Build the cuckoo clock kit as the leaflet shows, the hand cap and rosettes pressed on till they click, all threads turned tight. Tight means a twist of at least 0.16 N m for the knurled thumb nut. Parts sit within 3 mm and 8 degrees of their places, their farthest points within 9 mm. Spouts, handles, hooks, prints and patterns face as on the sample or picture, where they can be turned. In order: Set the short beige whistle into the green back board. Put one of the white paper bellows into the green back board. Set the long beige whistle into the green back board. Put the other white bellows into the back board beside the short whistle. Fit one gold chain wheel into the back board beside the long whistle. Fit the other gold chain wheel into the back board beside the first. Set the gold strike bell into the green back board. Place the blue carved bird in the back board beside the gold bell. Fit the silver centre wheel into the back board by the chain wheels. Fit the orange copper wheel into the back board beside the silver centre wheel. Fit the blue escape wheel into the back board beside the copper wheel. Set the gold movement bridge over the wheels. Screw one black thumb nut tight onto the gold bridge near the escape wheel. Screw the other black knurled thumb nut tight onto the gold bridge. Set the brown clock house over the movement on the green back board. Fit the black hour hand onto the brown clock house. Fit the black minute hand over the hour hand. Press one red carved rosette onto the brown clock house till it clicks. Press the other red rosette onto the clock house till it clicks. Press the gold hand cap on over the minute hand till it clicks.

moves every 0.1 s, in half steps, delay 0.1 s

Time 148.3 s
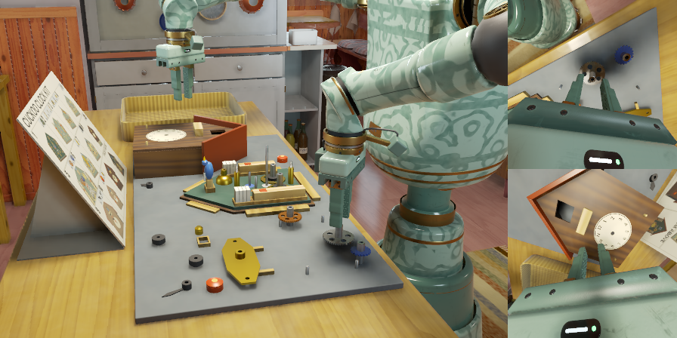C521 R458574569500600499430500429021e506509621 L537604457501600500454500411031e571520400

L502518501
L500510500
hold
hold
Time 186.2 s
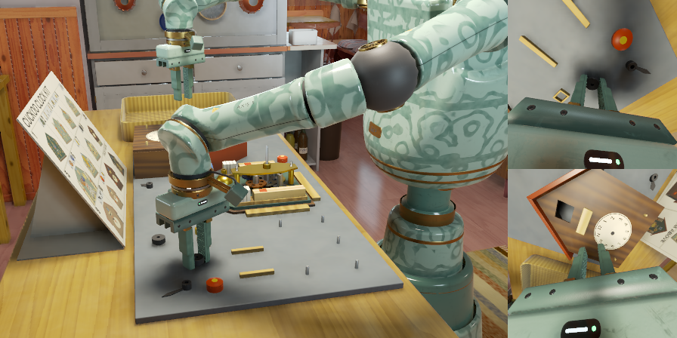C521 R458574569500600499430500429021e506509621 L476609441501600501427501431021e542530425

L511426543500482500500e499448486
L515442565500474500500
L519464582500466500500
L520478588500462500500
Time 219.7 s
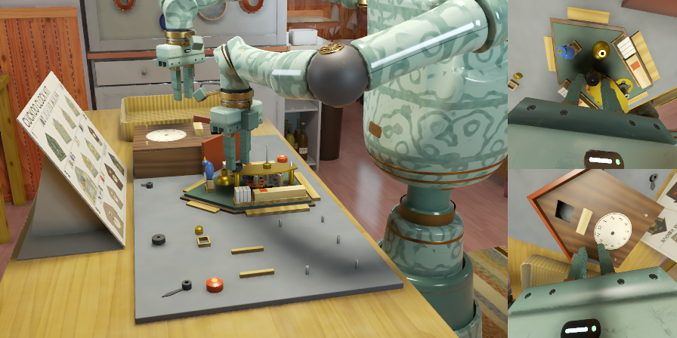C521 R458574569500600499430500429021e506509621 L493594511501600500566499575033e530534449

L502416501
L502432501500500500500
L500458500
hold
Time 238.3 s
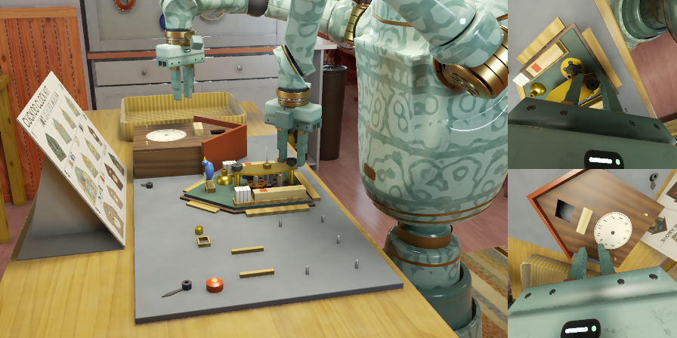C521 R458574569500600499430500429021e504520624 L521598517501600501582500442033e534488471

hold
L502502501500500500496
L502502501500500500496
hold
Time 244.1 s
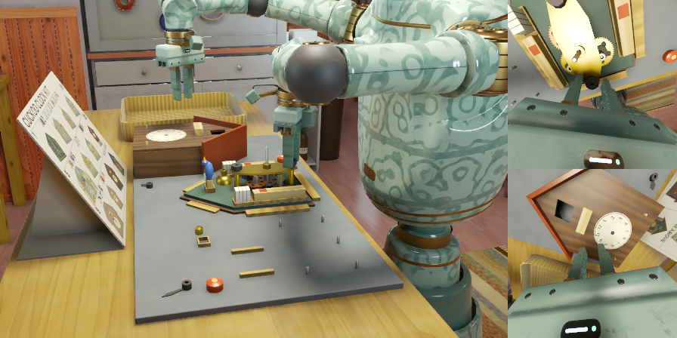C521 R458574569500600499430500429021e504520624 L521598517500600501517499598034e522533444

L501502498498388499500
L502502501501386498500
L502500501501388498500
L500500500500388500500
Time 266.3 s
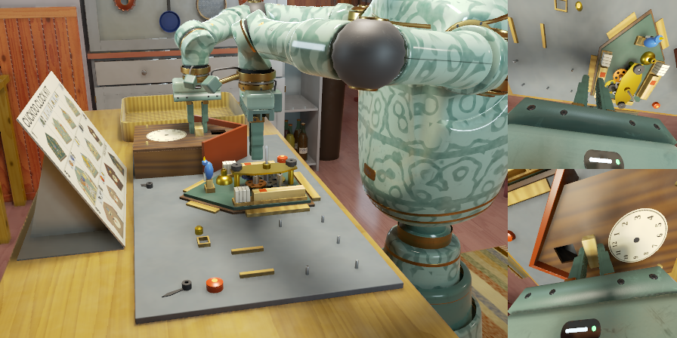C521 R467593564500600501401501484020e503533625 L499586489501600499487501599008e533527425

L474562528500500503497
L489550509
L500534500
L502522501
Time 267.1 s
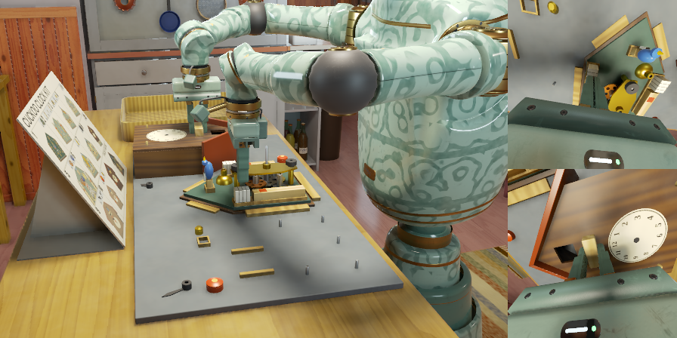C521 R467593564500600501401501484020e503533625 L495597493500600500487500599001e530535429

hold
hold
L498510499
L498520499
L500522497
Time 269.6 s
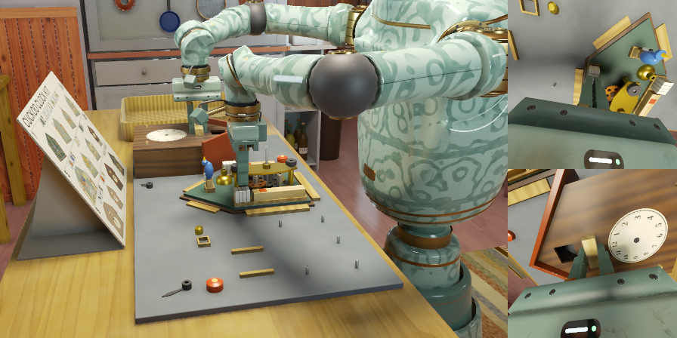C521 R467594564501600501401501484020e503533625 L496595492500600500487500599006e531532427

L555430439
L566448428500500500508
L570456423
L572458422498500499508
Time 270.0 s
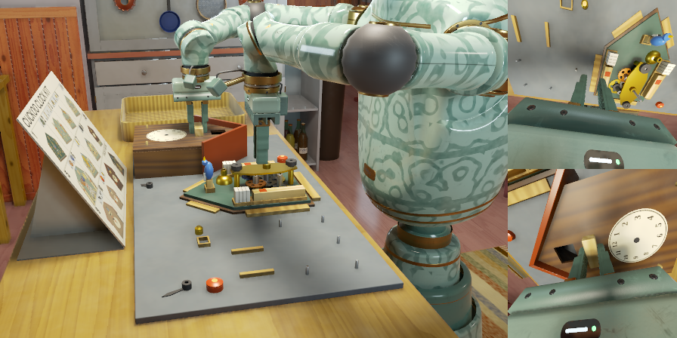C521 R467594564501600501401501484020e503533625 L505582480499600500487500599021e541525417

L572458422
L571458426500500497504
L557466439
L542478457
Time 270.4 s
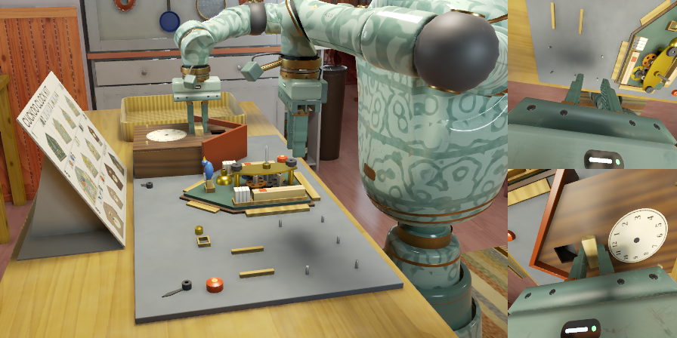C521 R467594564501600501401501484020e503533625 L522571463499600500487499599033e564521401

L521490478498502499500
hold
hold
L501504498
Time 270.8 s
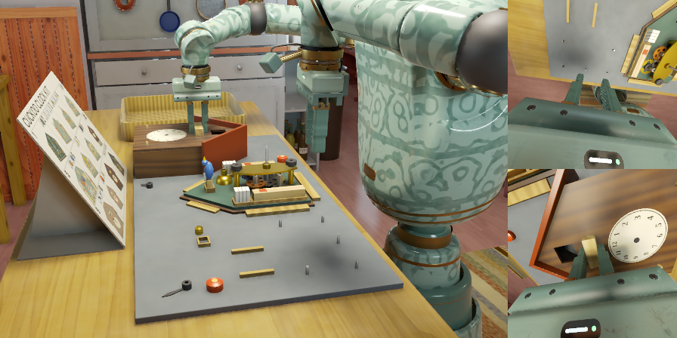C521 R467594564501600501401501484020e503533625 L525569459499600500488500599033e567521400

R502498501
R502476501
R501452498500502500500
R503436490499514502500
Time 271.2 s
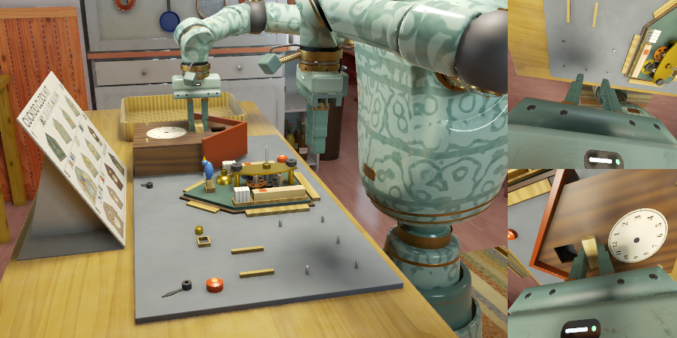C521 R467589564501600501401501485020e503530626 L525569458500600500488500599033e567521399

R507436482502528501500
R510450479502534501500
R509466477499536502500
R509478477499538502500 L502502501
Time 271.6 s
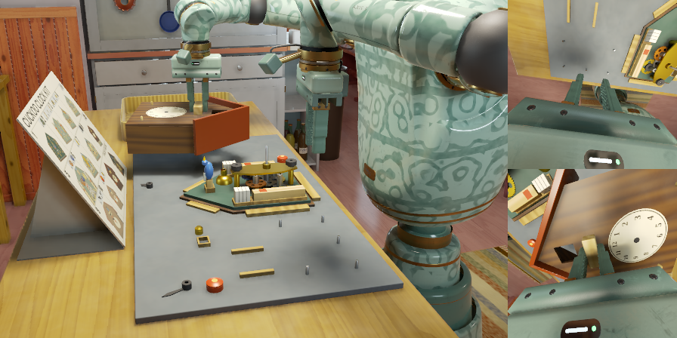C521 R468578560500600501400500508020e502525623 L525569458500600500488500599033e567521399

R509484477500538500500
R511486475500538500500
R511488475499538502500
R511488478499536502500
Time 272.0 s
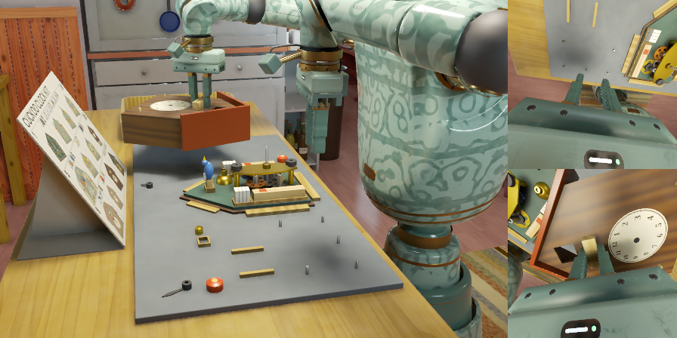C521 R470575555501600501407500537020e501525619 L525569458500600500488500599033e567521400

R511488478499536502500
R509488477500538500500
R509488477500538500500
R509490477499536502500
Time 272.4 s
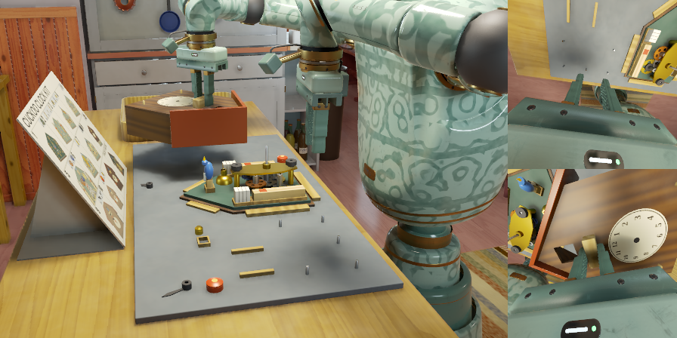C521 R472572550501600501421500562020e499525616 L525569458500600500488500599033e567521400

R511490478499538502500
R512488476500538500500
R509488477500538500500
R509488477500538500500
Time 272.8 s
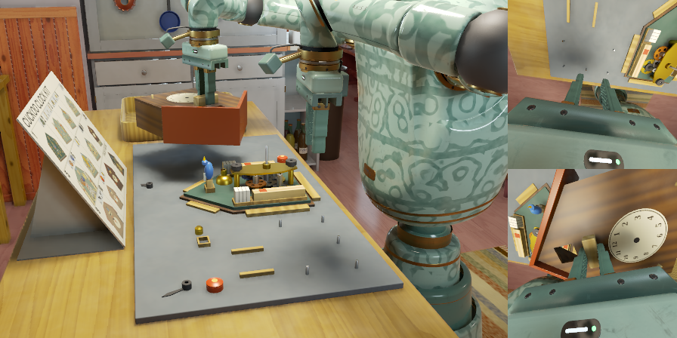C521 R474570545501600500440500580020e498525613 L525569459500600500488500599033e567521400

R511488478500538500500
R511488478500538500500
R511488475500538500500
R509488477499538502500
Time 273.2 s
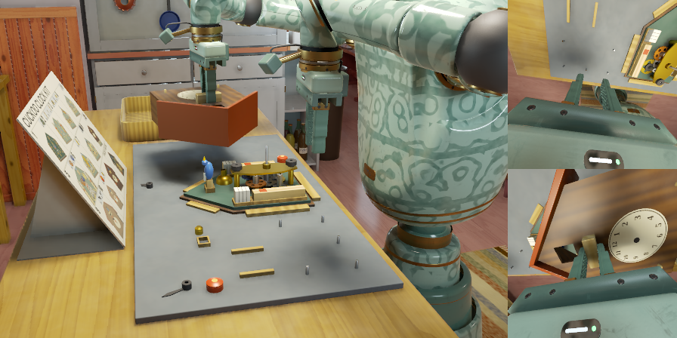C521 R476567540501600500469500595020e497525607 L525569458500600500488500599033e567521400

R509488477499538502500
R511488478500536500500
R512488476500538500500
R511488478500538500500
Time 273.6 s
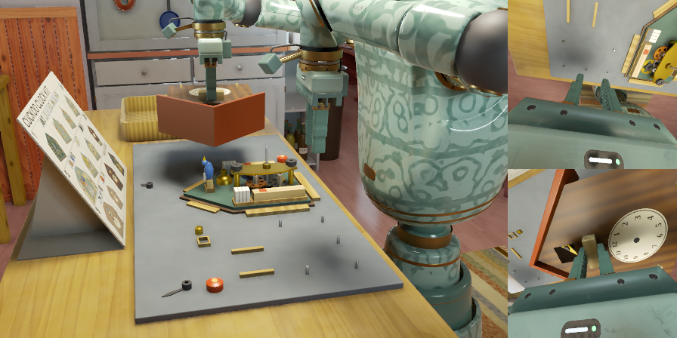C521 R478565535501600500498500600020e496525603 L525569458500600500488500599033e567521400

R509488477500538500500
R509488477500536500500
R512488476500538500500
R511488478500538500500e497506476
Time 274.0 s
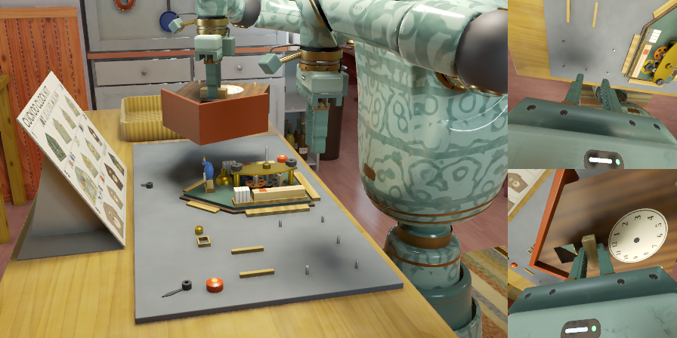C521 R480563530501600500526500596020e495525598 L525569458500600500488500599033e567521400

R511488478500538500500e496506473
R509490477500538500500e498500475
R509488477500538500500
R511488478500538500500
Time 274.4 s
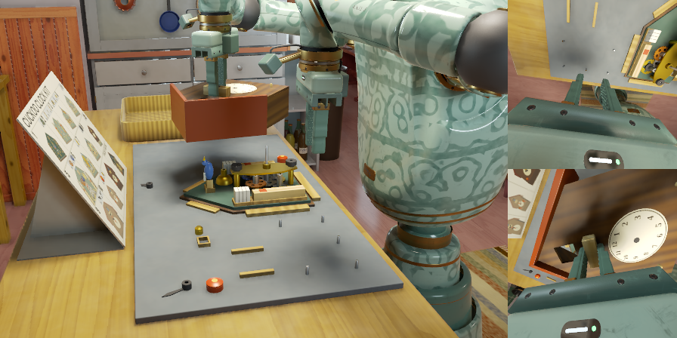C521 R482560524501600500553500585020e494526593 L525569458500600500488500599033e567521400

R511488478500536500500
R511488478500536500500
R511488478500538500500
R512488476500538500500
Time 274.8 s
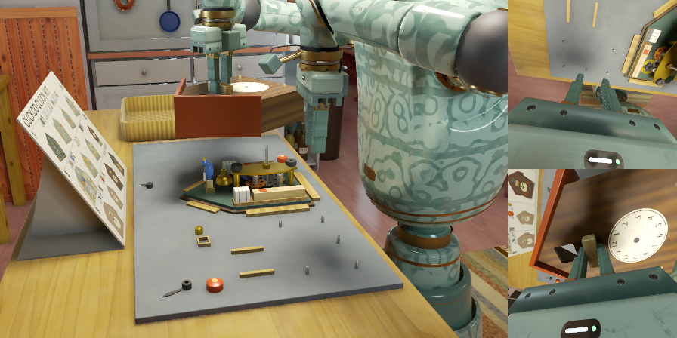C521 R483558520500600500573500569020e494526589 L525569458500600500488500599033e567521400

R511490478500538500500e502488476
R509492477500538500500e504484480
R509494477500538500500
R511502478500536500500e503496479
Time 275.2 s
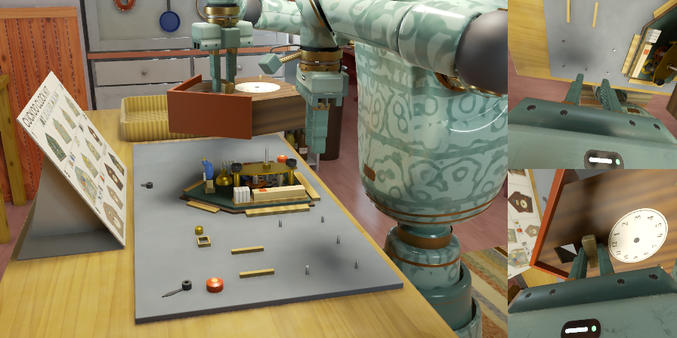C521 R485556514500600500591500541020e495524582 L525569458500600500488500599033e567521400

R512512479500536500500e501504483
R509528484498528499500e499516489
R506538490498518499500
R504534495501510498500
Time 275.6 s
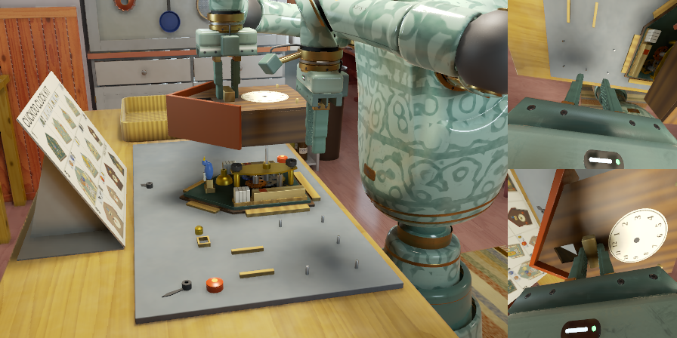C521 R487562511500600499598500521020e495528580 L525569458500600500488500599033e567521400

R503522497
R503510500500500500500
hold
hold
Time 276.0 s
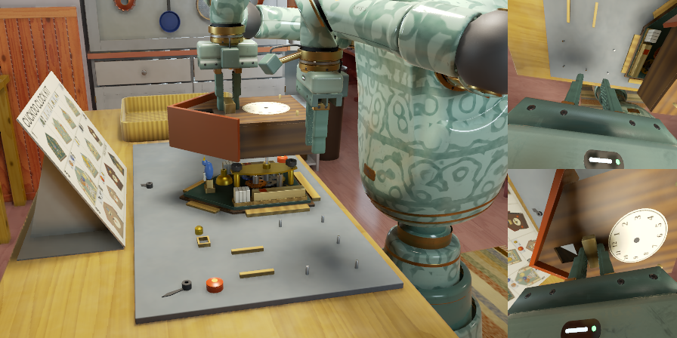C521 R487565510500600500598500519020e494530579 L525569458500600500488500599033e567521400

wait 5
R502498501
hold
hold
hold
R503514503
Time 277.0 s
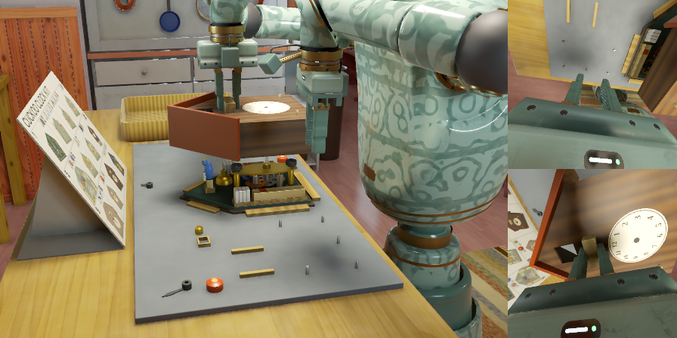C521 R487564510500600500598500519020e494530579 L525569458500600500488500599033e567521400

R505530504498502499500
R503546503
R503554500
R503556500
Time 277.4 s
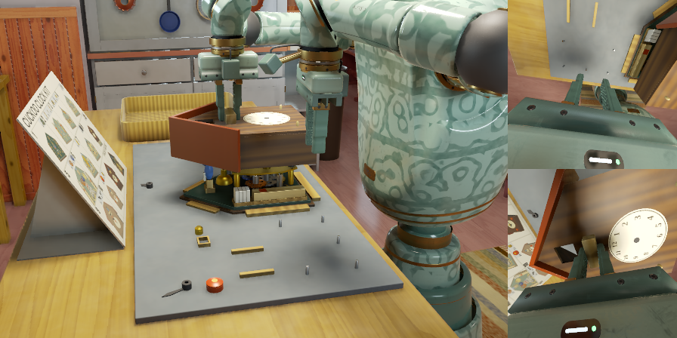C521 R487573511501600499598500518020e494537581 L525569458500600500488500599033e567521400

R504554501
R503542503
R502528501
R501520498
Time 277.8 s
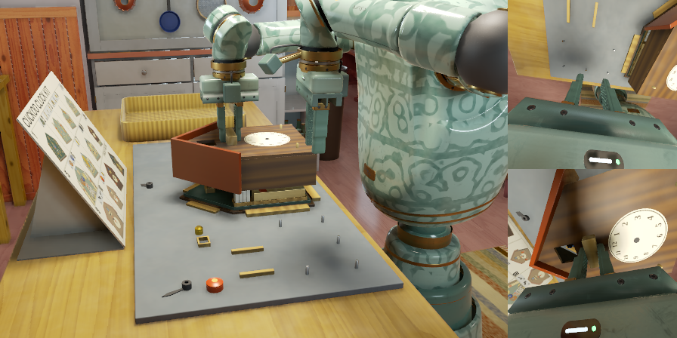C521 R488582511501600499598500518020e494542581 L525569458500600500488500599033e567521400

R501518498
R502522501
R503524503
R502518501
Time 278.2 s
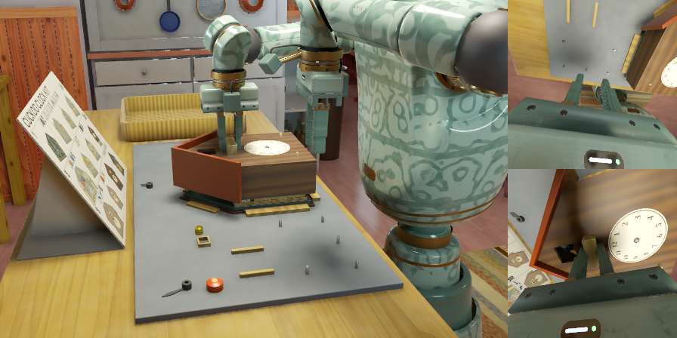C521 R488588511501600499598500518020e495546582 L525569458500600500488500599033e567521400

R502510501
hold
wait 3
R501500498
hold
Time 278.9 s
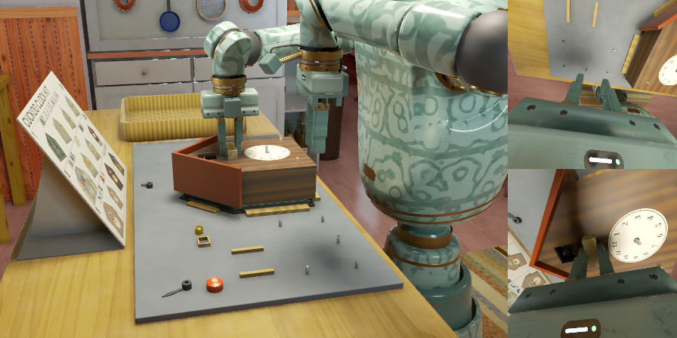C521 R488589511501600499598500518020e495547582 L525569458500600500488500599033e567521400

R502500501
hold
hold
R503500500500498500500
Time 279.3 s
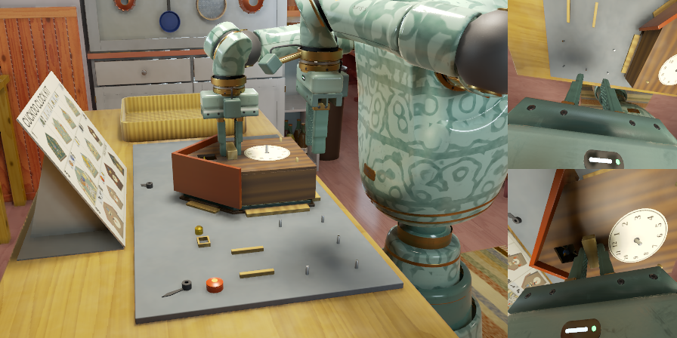C521 R488589511501600499598500518020e495547582 L525569458500600500488500599033e567521400

R501502498
R500506500
R502506501
R502504501
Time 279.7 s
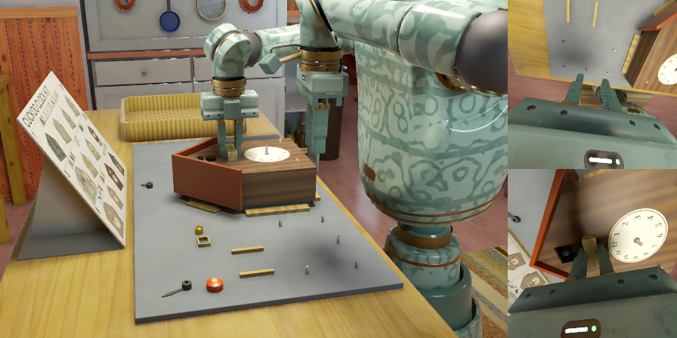C521 R488590511501600499598500519020e495548582 L525569458500600500488500599033e567521400

R502502501
R500502500
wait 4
R500506500
R503512500
R503516500500498503500
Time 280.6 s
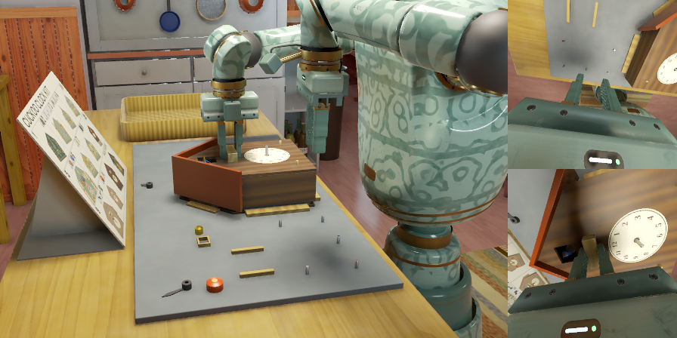C521 R488591511501600499598500520020e495548582 L525569458500600500488500599033e567521400

R502518501
R502520501
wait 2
R502510501
R502502501
R502500501
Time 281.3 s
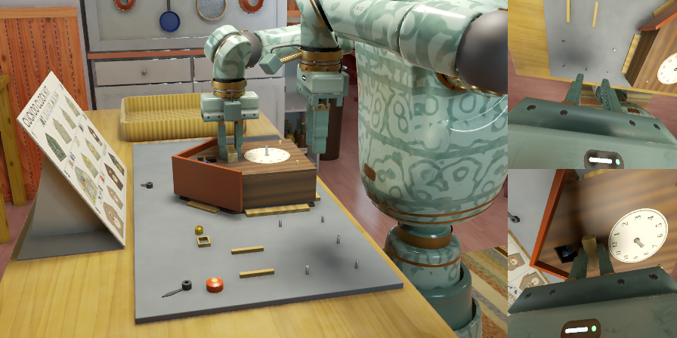C521 R488591511500600500598500520020e495548582 L525569458500600500488500599033e567521400

R502502501499500502510
hold
hold
hold
